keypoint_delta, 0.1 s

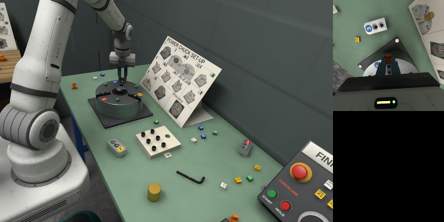R -150 509 954, 0 100 1, 100 0 5, 14. Base. Camera 1474, 7 58 81, 99 -12 0

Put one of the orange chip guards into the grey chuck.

R500500500488500499512500500 B500500500
